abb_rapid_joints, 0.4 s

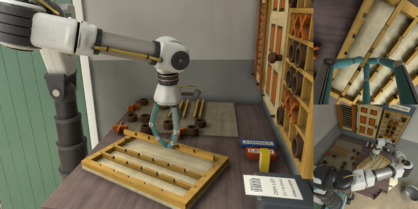R joints 92 65 -107 90 -85 74 -39, 508 -347 61, -2 8 -100, -47 -88 -6, 5, tips 0 -13 199, 5 5 198, -5 5 198. Torso joints 438. Base. Camera 599 -1120 458, -15 93 -32, 99 14 -4
MoveAbsJ [92.4,64.7,-107.4,89.6,-84.6,74.0,-38.5], vmax, fine, tool0;
g_MoveTo 5.0;
Set_thumb [0.0,-12.6,198.9];
Set_index [4.8,5.0,197.7];
Set_middle [-5.1,5.0,197.9];
Set_torso [437.9];
Set_base [0.0,0.0,0.0];

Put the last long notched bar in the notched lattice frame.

MoveAbsJ [91.7,64.6,-107.5,89.3,-84.8,73.1,-38.7], vmax, fine, tool0;
g_MoveTo 0.0;
Set_thumb [0.0,-1.2,195.1];
Set_index [-3.2,-2.8,193.7];
Set_middle [2.9,-2.9,193.8];
Set_base [0.1,-0.2,0.0];
